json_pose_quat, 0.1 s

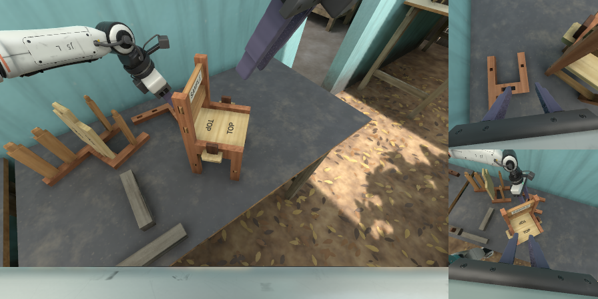R 422 -45 364, 33 32 -89, 70 -72 -1, 28. L 631 157 93, 20 -31 -93, -81 -58 2, 64. Base. Head 0 54. Camera 143 0 524, 58 0 -81, 0 -100 0
{"right": {"position": [0.422, -0.045, 0.364], "rotation": [0.091, -0.901, -0.364, -0.218], "gripper": 0.028}, "left": {"position": [0.631, 0.157, 0.093], "rotation": [0.095, 0.873, -0.449, 0.164], "gripper": 0.064}, "base": [0.000, 0.000, 0.000], "head": [0.000, 0.948]}

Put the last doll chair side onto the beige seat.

{"right": {"rotation": [0.091, -0.901, -0.364, -0.217]}, "left": {"position": [0.644, 0.131, 0.074], "rotation": [0.075, 0.874, -0.460, 0.138]}, "head": [-0.001, 0.947]}
